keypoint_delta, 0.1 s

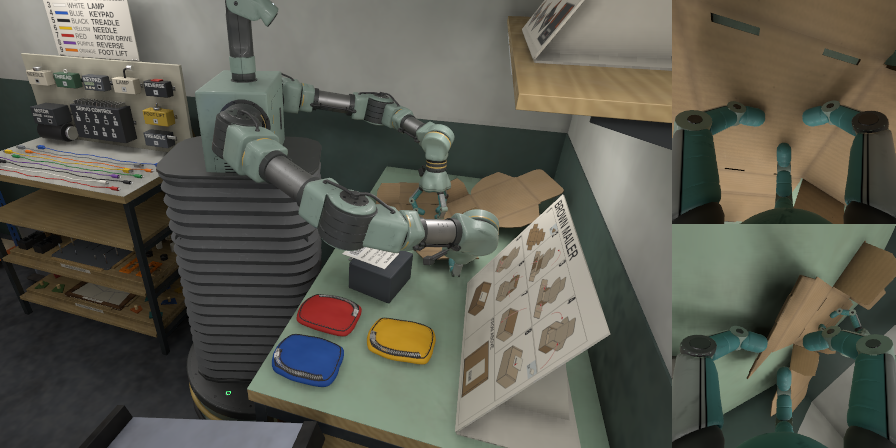R 299 598 927, 4 66 75, 4 -75 66, 44, tips 0 -28 131, 27 15 132, -27 16 132. L 307 641 1192, 3 100 -8, 71 3 71, 46, tips 0 31 133, 27 -15 132, -27 -15 132. Base. Camera 645, 0 49 87, 100 -1 0

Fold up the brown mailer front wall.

R499508487504461543502453516t500502500i500500500m500500500 L499510500505501505494500494t500502502i508494506m501500500 B500500500
